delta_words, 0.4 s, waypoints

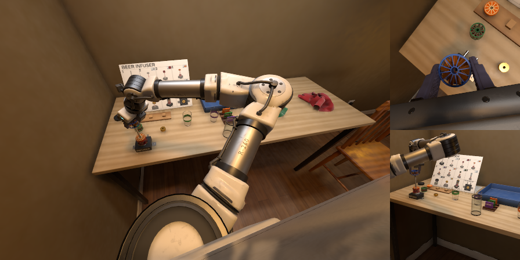R -279 409 407, -46 86 23, 46 0 89, 49. Camera 598, 0 75 66, 100 0 0

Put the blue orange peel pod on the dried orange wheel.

R down 50 close 3
